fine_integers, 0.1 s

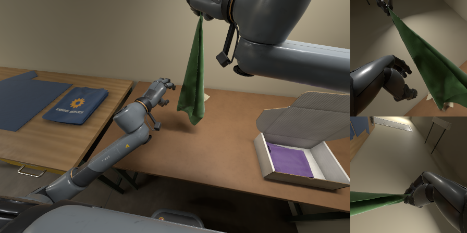R 580 7 555, 93 1 -36, 17 86 47, 0, tips 15 41 124, 24 52 125, 6 50 126, -13 47 121. L 558 104 270, 71 -29 -65, -60 23 -76, 45, tips 17 -16 124, 26 -77 125, 6 -77 124, -15 -78 121. Base. Head 9 49. Camera 128 12 625, 65 10 -75, 15 -99 0
58001,668,55511,5020,18939,3617,0,1526,4122,12413,2392,5230,12549,560,4966,12579,-1260,4740,12070,55837,10450,26979,-14066,20578,-9624,4526,1680,-1553,12362,2632,-7742,12484,560,-7716,12449,-1534,-7770,12078,0,0,0,1508,8517

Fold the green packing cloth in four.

57989,598,55518,5020,18934,3617,0,1967,6292,11594,2293,3943,12050,560,4157,12116,-1241,4736,12070,55846,10440,26974,-14057,20593,-9630,4535,1639,-1525,12372,2602,-7735,12481,560,-7717,12429,-1569,-7773,12075,1,-3,2,1513,8516
